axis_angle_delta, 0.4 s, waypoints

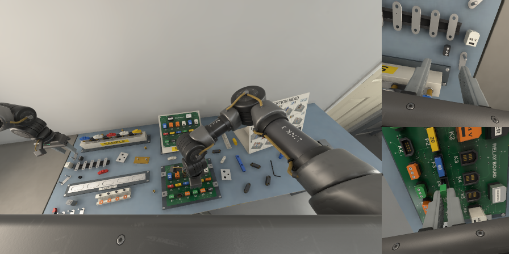R 306 -12 87, 0 0 -100, 98 18 0, 8. L 448 664 117, 0 -1 -100, -13 99 -1, 45. Base. Head 0 52. Camera 125 0 738, 62 0 -79, 0 -100 0

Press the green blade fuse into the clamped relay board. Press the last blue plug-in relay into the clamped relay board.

right position: -0.1 -0.2 -1.6; gripper: 0.0
left position: 0.0 0.0 0.0; rotation: 0.88 -0.16 -0.45 0.1
base: 0.0 0.0 0.0
